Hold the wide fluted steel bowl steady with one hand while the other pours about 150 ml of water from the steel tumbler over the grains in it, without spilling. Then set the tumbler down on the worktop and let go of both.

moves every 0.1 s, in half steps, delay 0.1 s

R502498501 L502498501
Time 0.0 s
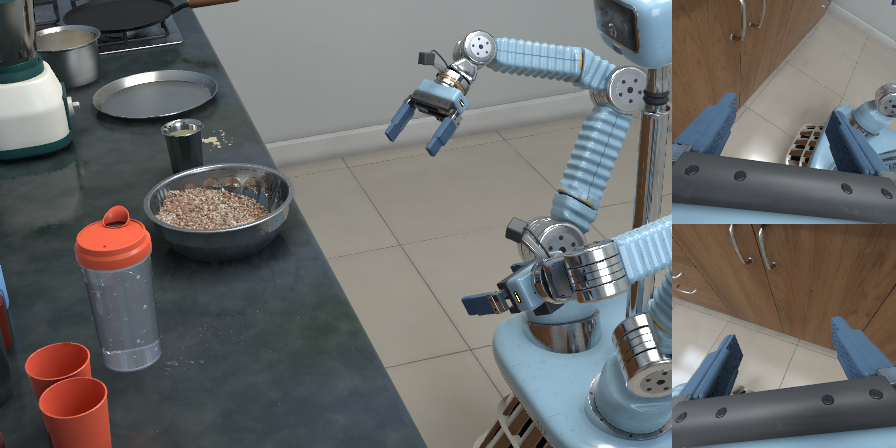C529 R525725741440556442430498571094e635720783 L548725608451552570577489562094e636710619

R502492501 L502492501
R502482501e500484500 L500480500e500484500
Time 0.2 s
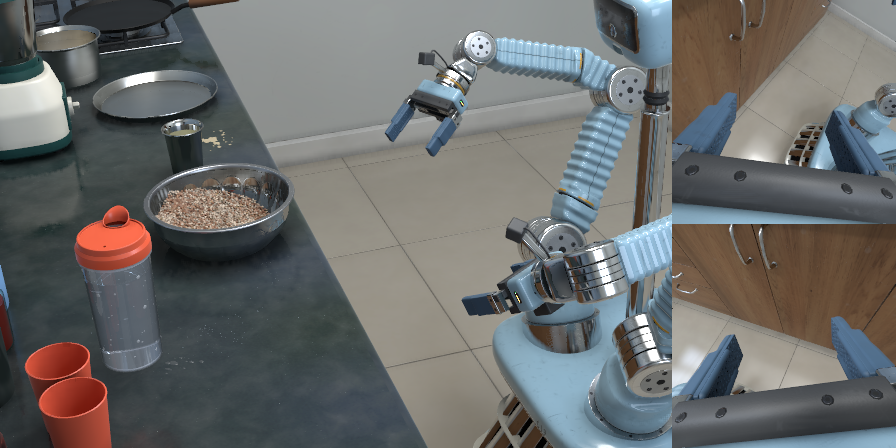C529 R525725741440556442430498571094e635720783 L548725608451552570577489563094e636710619

R500466500e500466500 L500466500e500466500
R500452500e500454500 L501452503e500454500
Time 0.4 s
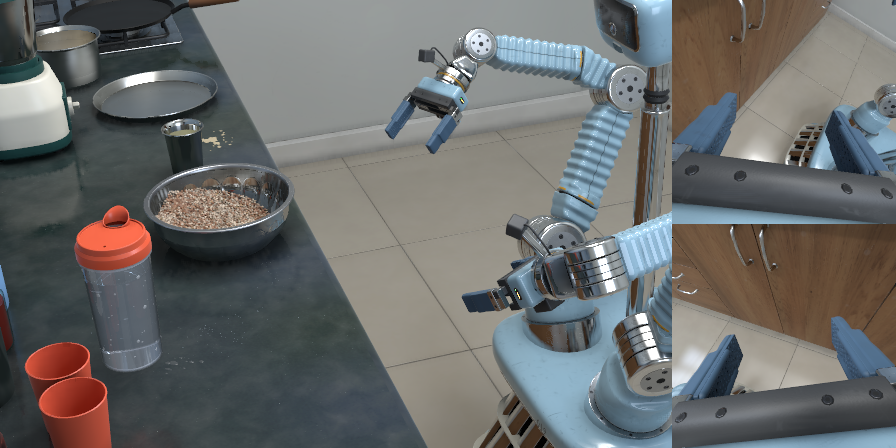C529 R525722741440556442430498571094e635717783 L548722608451552570577489563094e636707619

R502442501e497452498 L502442501e497454501
R502442501e497454498 L502442501e497456501
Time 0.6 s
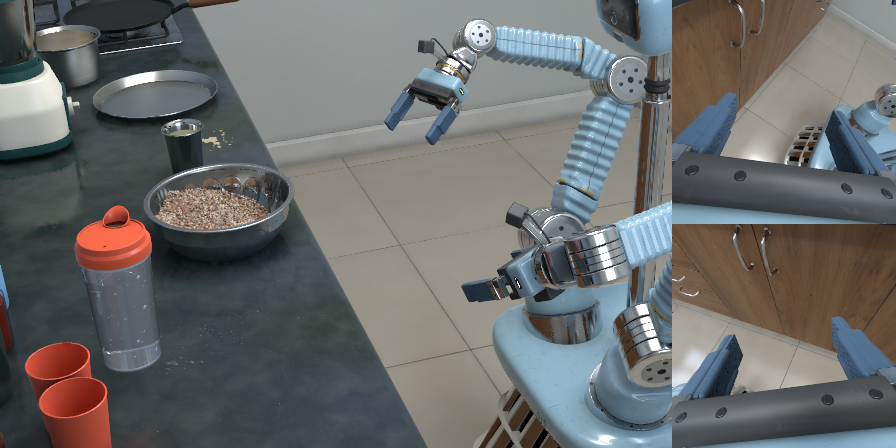C529 R525716741440556442430498571094e634712783 L548716608451552570577489563094e635703619

R502450501e498456499 L500450500e498456499
R499456502e500456500 L500456500e500456500
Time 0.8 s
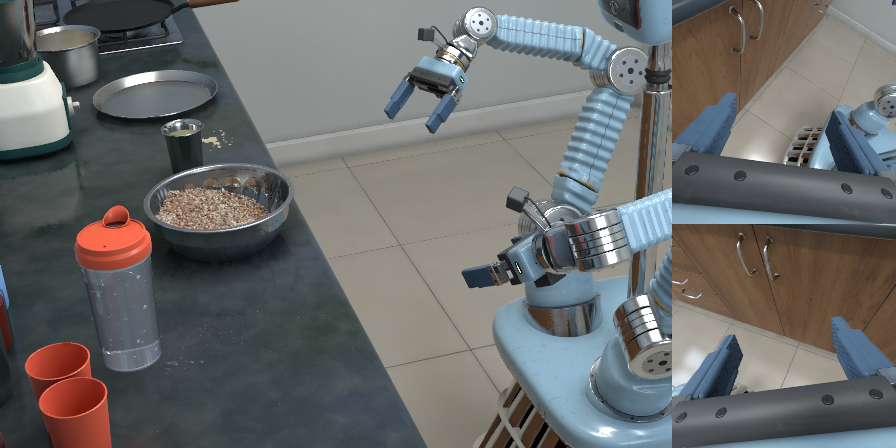C529 R525711741440556442430498571094e634707783 L548711608451552570577489563094e635698619

R499456502e502456501 L502454501e500456500
R500456500e500458500 L501456503e502456501
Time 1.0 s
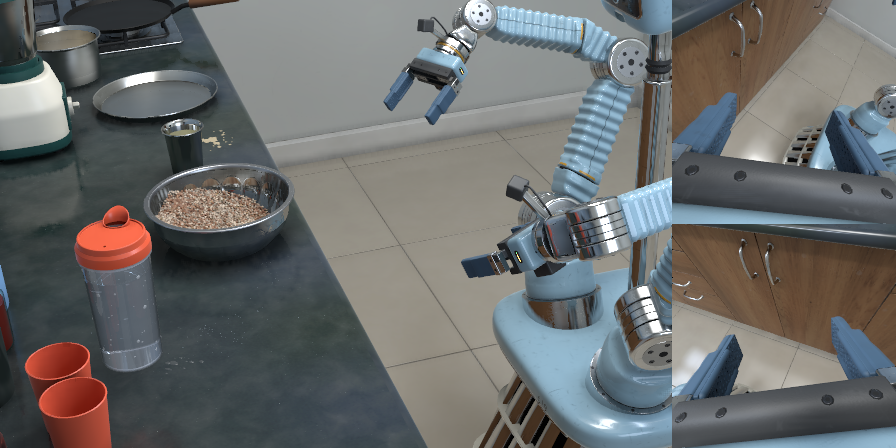C529 R525707741440556442430498571094e634703783 L548707608451552570577489563094e635694619

R502454501e500458500 L501454503e500458500
R502456501e502458501 L500456500e500458500
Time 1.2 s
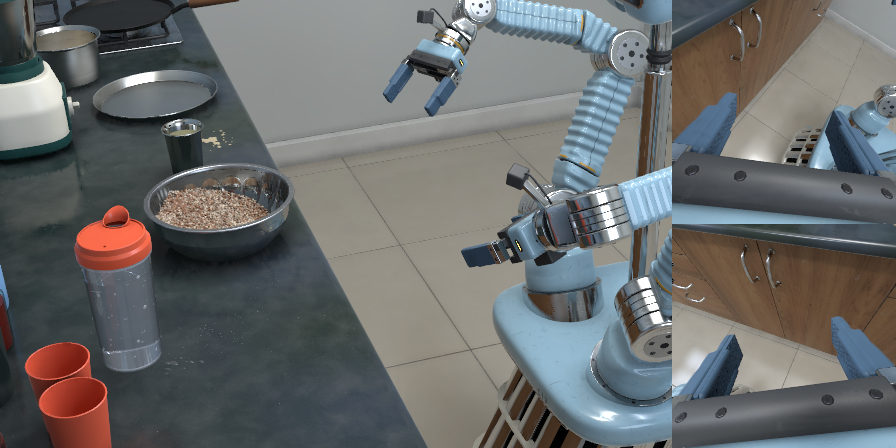C529 R525702741440556442430498571094e634699783 L548702608451552570577489563094e635689619

R502466501e503460502 L502464501e503458499
R502480501e505472503 L502480501e504470500
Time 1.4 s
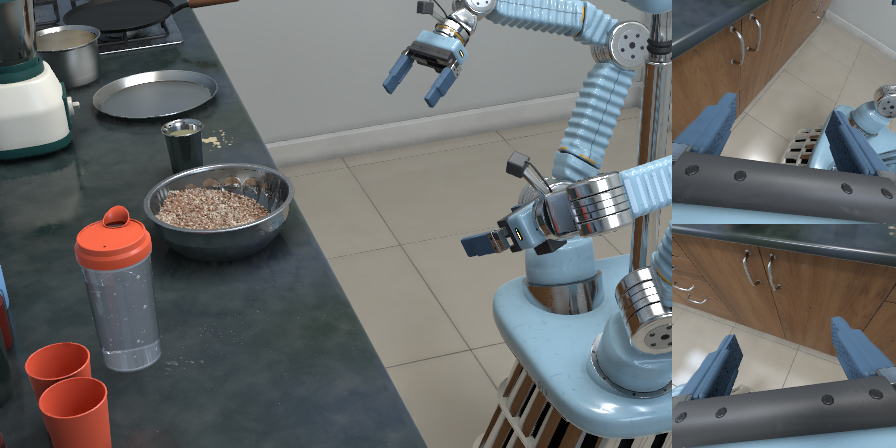C529 R525699741440556442430498571094e634696783 L548699608451552570577489563094e635687619

R502492501
hold
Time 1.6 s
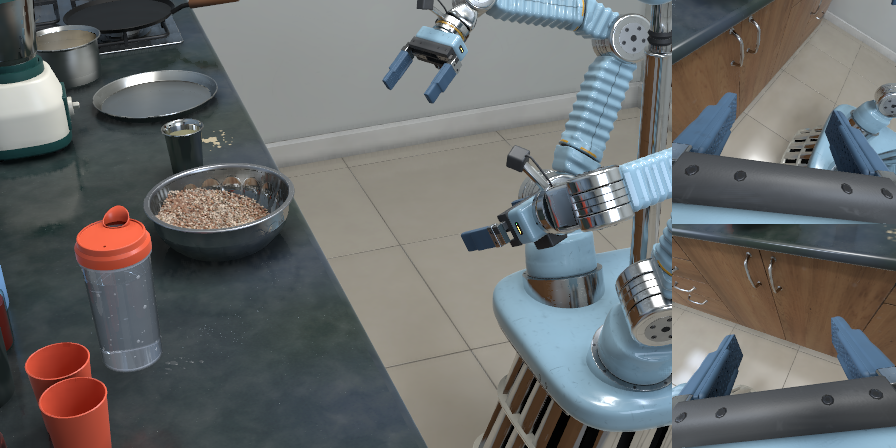C529 R525698741440556442430498571094e635693783 L548698608451552570577489562094e636683619

hold
hold
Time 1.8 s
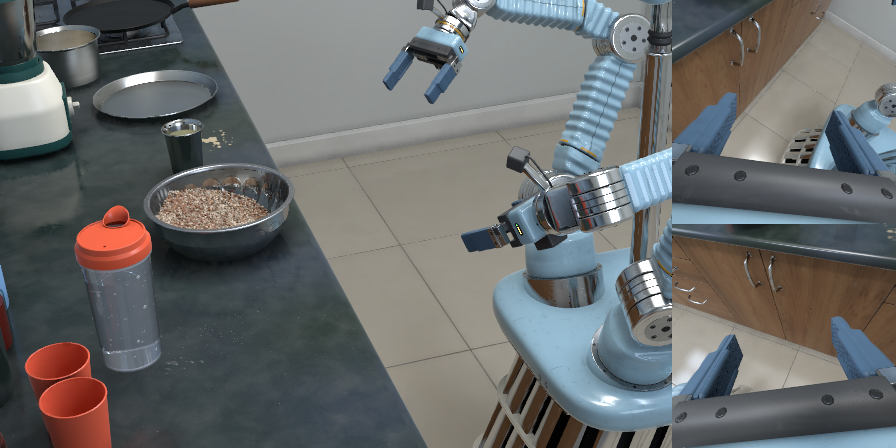C529 R525698741440556442430498571094e635693783 L548698608451552570577489562094e636683619

hold
R498498499498500503500 L495496501500498500500
R496500495496500507500 L486494504500496500497
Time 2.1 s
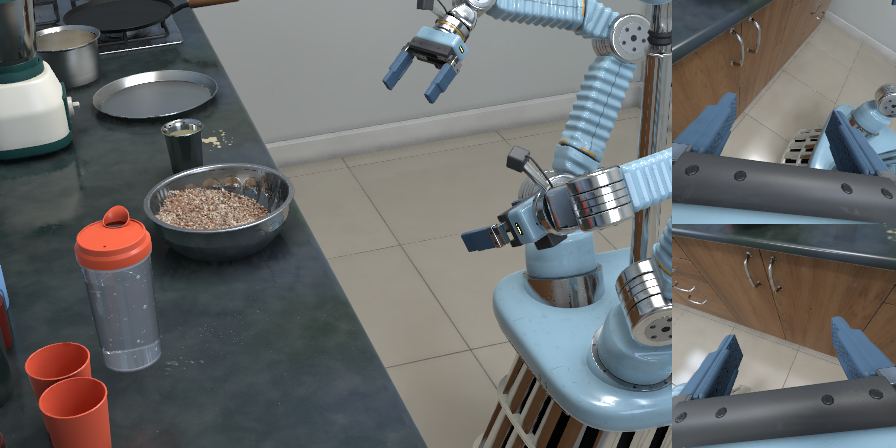C529 R525698741440555442430498571094e635693783 L548698608451552570577489563094e636683619

R490502490491502511500 L475490507500492500500
R483502486488504516500 L463488509500488500496
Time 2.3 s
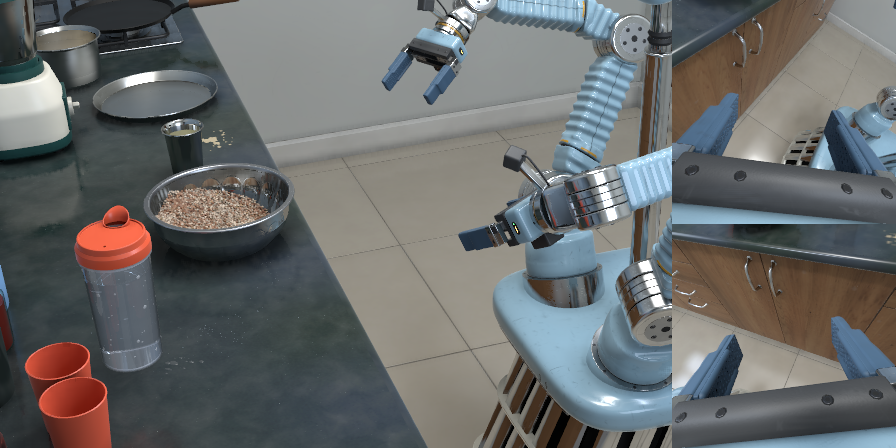C529 R524698740438553441430497571094e635694784 L546698608450552569576489564091e635683619

R468500479484504523500 L447486511500482500500
R453500473481504528500 L434484515501478498495
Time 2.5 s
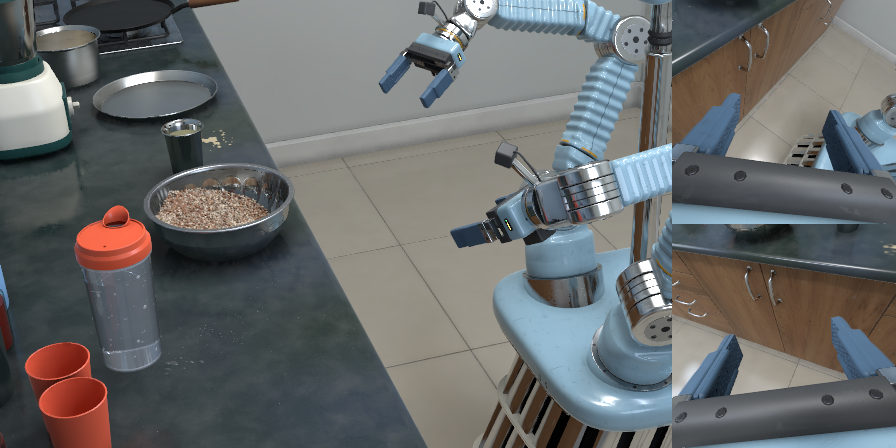C529 R521699738433543440431496573094e636695786 L541696610445552566572488569087e634683619

R432496470480504530500 L425482517501474498500
R415490467480504530500 L417480516501472498495
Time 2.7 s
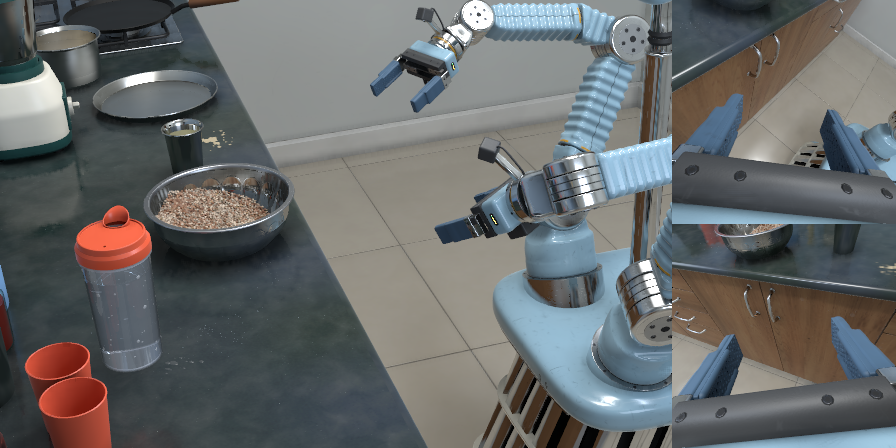C529 R514699735429532438433494574094e633695790 L533695611441552561565487575082e632683619

R402486466482506524500 L414480517500470500500
R396482468485506519500 L414480517500470500495
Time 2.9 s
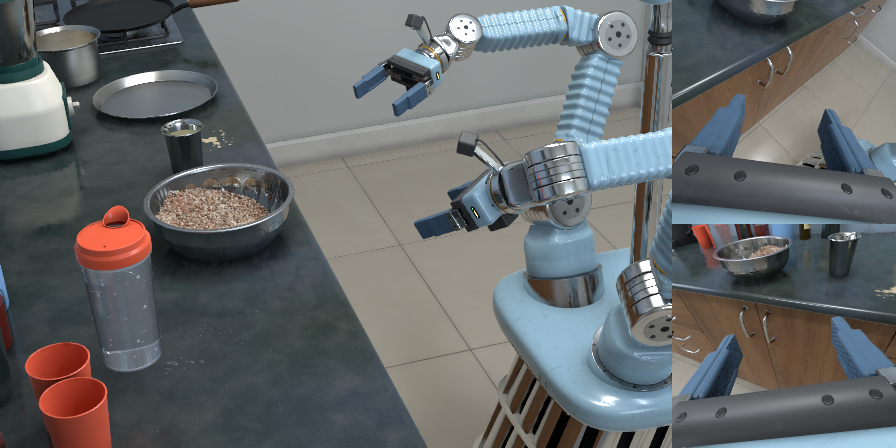C529 R505698731425522437435493575094e623694794 L524693613435553555558487581077e629682619

R395480469488506514500 L415480515500470500500
R395478474491506511500 L415480515501470498495
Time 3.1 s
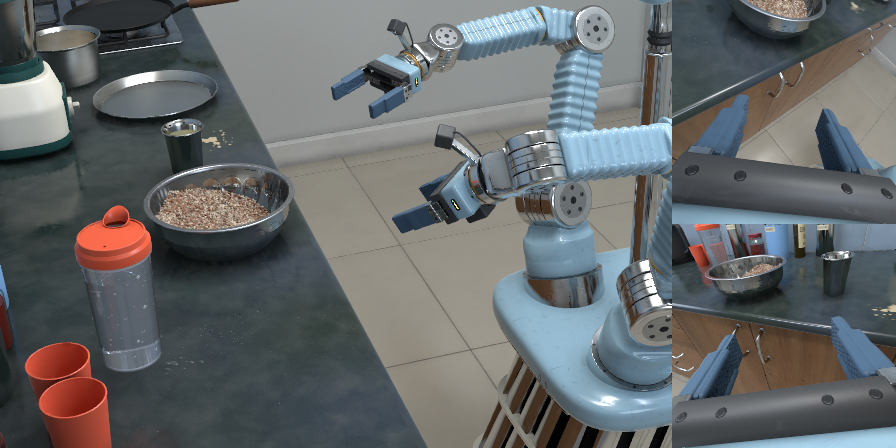C529 R494696728423515438436493577094e612692797 L515692615430553548549487586072e626682620

R395476474493506508500 L415482515501470498500
R396476477495508504500 L415482515500472500495
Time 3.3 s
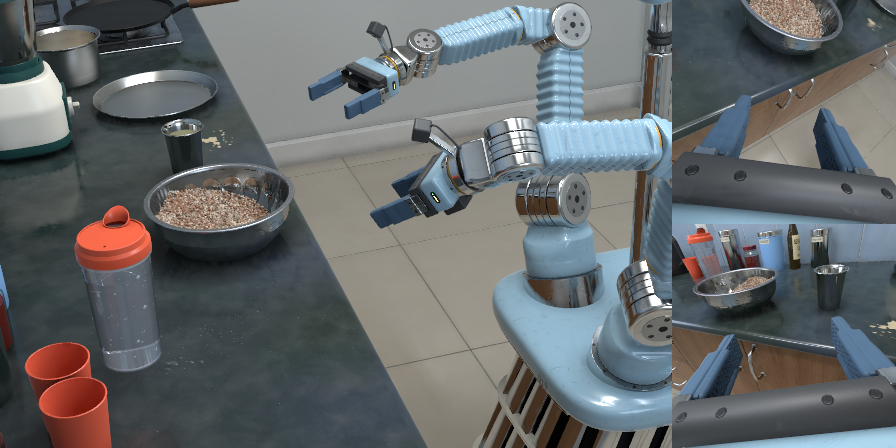C529 R485695726422513439438493578094e606691797 L509690616427554543542486590067e623682620

R394478476496510500500 L416484514500472500500
R394478476498512496500e413470434 L416486514500470500495
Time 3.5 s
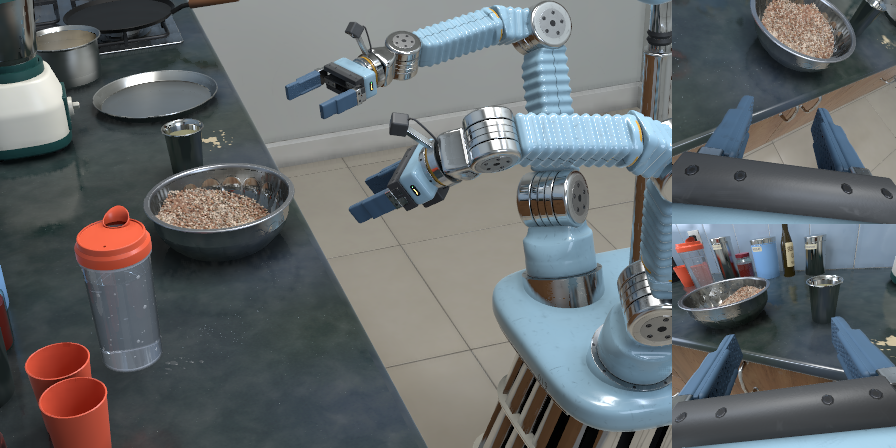C529 R472693723420511441440495580094e591688792 L498689618423554534531486594062e615682621

R394480476501516491500e428462401 L414490513500470500500
R397482478503518488500 L414492513500470500495
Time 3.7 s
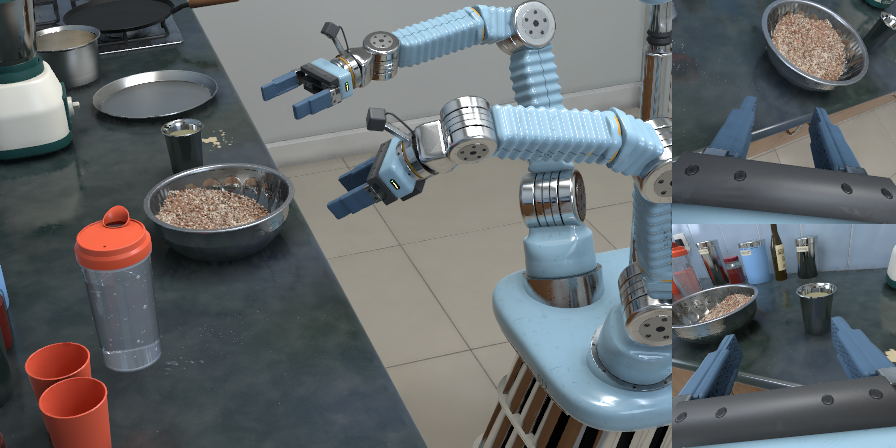C529 R461691721418514445444496583094e583684783 L489688619420555526521485597057e609682623

R409490477505522484500 L415496511500470500500
R422498478507526481500 L416500509500470500496
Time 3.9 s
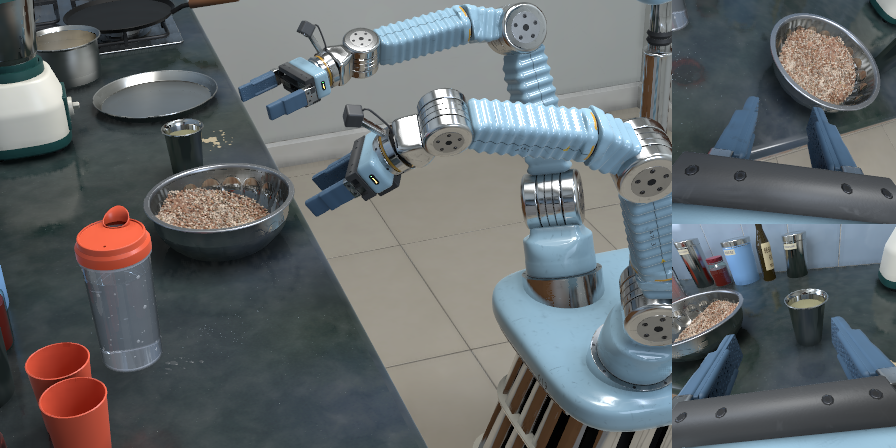C529 R451691718415520451450498586094e578680768 L480688620418555518511485598052e602683625

R447508483508530479500 L423506506501472498500e423512541
R470512487508530479500 L429512503501474498497e426514556
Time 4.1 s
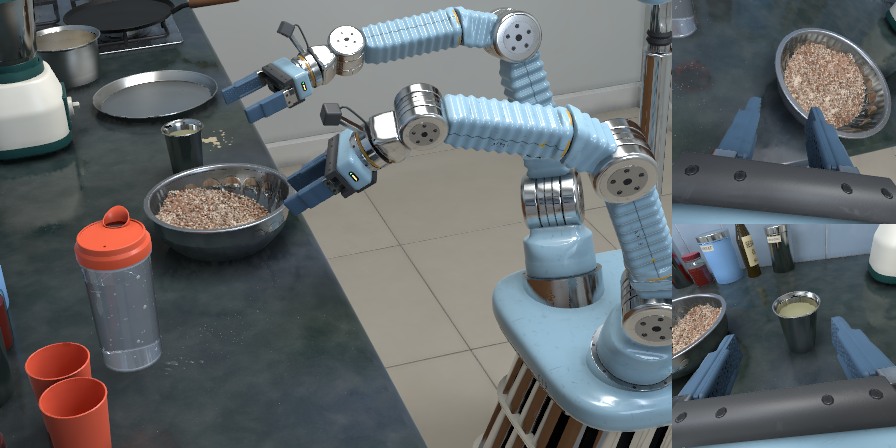C529 R446691717413526457456499590094e576680761 L473688621418555512504485599048e598684627

R491512492506526482500 L443512502500480500500e437512561
R500512496504522486500 L458510501499484502500e450514554
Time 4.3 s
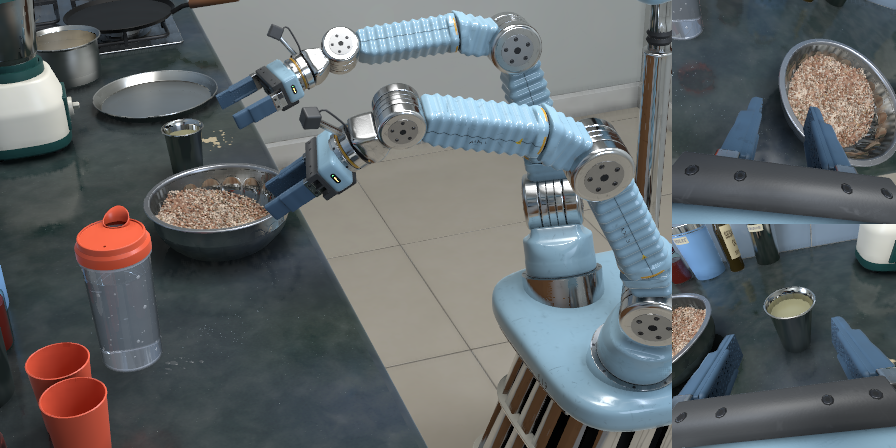C529 R443693716412533467465500594094e575679748 L466690621417556505495484599045e590685632

R505510496503516490500 L473506498499488502500e465510540
R506506497504510493500 L484506500499492502500e479508525
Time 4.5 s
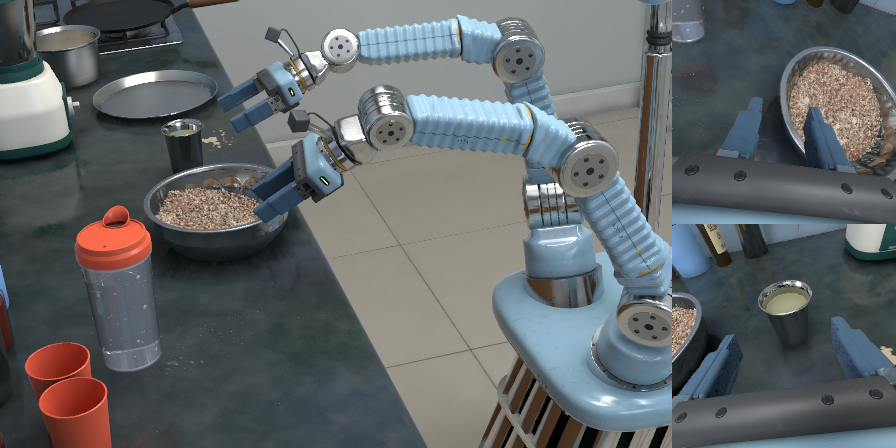C529 R443695715411538474472501596094e575680737 L462692621417556500490484598045e583687640

hold
hold
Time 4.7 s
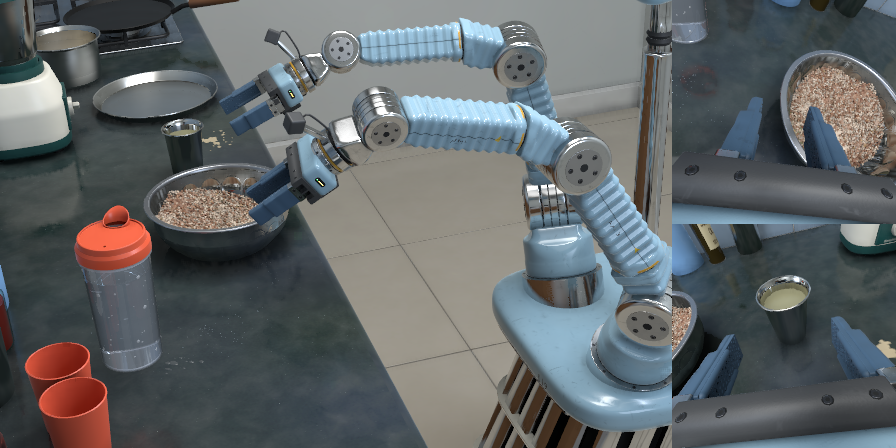C529 R444695715411540476474500597094e576680734 L461692621417556499489484598045e583687641

hold
L502496501
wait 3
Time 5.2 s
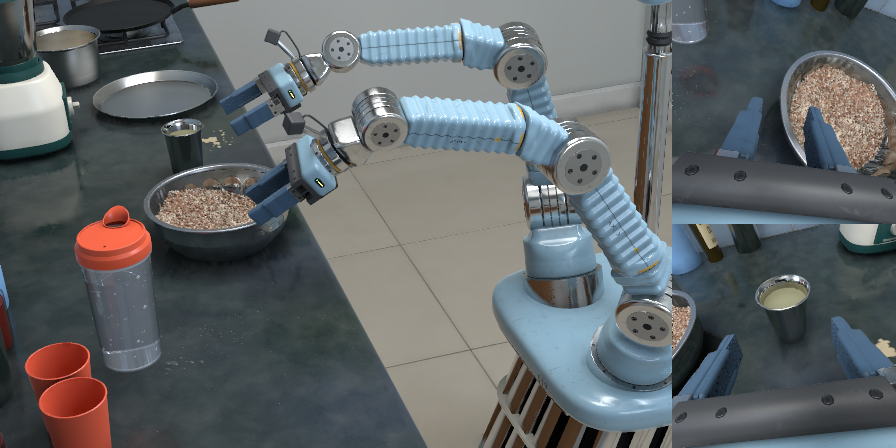C529 R444695715411540476474500597094e575680734 L461692621417555499488484598045e583687641

R504494500 L504494500
hold
hold
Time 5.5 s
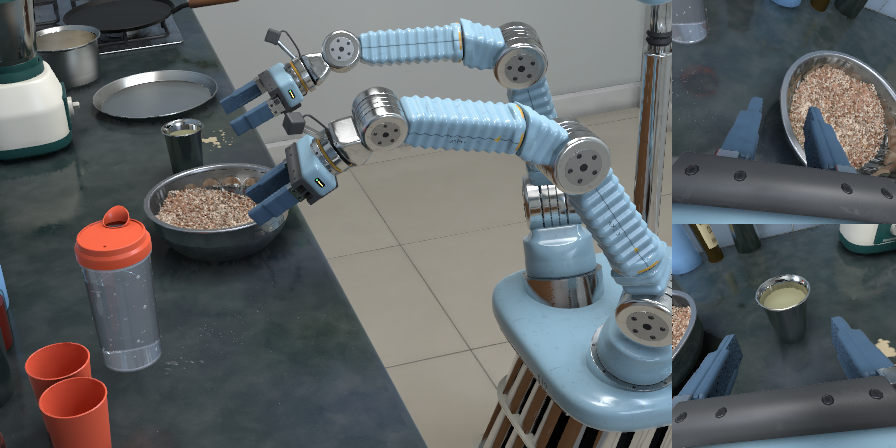C529 R444695715411540476474500597094e576680734 L461692621417555499488484598045e583687641

hold
R496502500 L497500501
R486508496 L490502501
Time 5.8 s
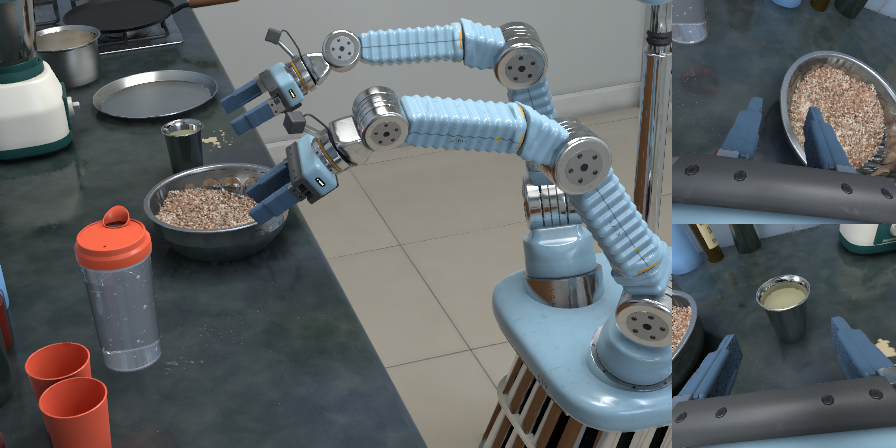C529 R444695715411540476474500597094e576680734 L461692621417555499488484598045e583687641

R471520495499502497500 L478508501
R457530491500502496500 L469514501
